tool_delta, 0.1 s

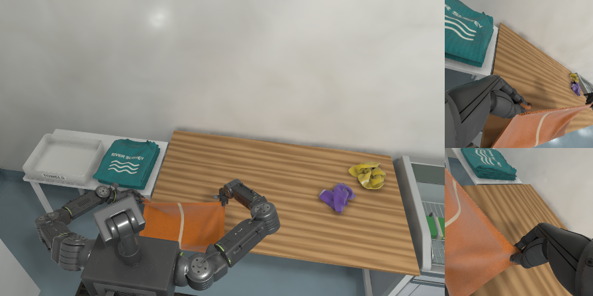R 48 1459 1039, -5 98 -20, -24 18 95, 0, tips 13 31 105, 19 43 106, 2 37 105, -10 38 102, -23 73 92. L -342 1482 1068, 92 27 -28, -13 -46 -88, 0, tips 10 -36 104, 18 -40 105, 4 -43 106, -11 -38 102, -24 -40 92. Base. Camera 1651, 2 72 69, 100 -3 0

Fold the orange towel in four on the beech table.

R492521505502500500500t504533482i496480491m502493496r500500500l500500500 L498480500502500504500t507469481i497518491m500510494r500499500l500499500 B500500500
